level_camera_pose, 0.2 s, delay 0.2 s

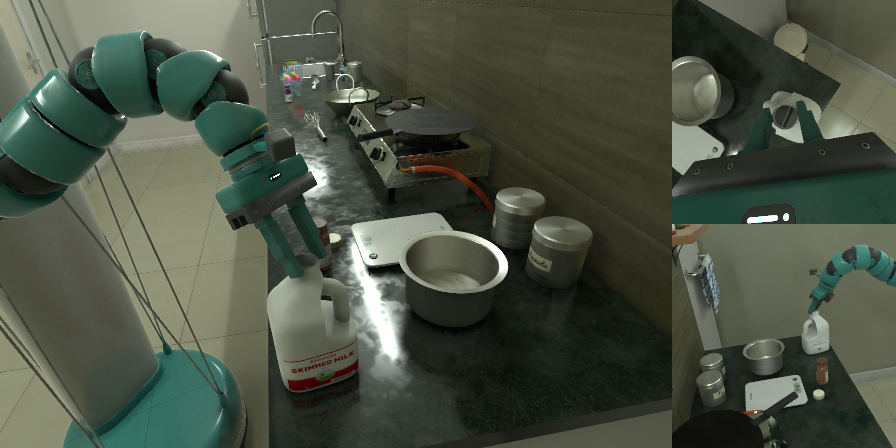R -57 288 397, 40 87 -30, -61 0 -80, 35. Camera 485, -3 52 86, 100 7 0
R486572349540587470439500420035

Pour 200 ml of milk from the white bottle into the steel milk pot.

R486573349539587469437500422032
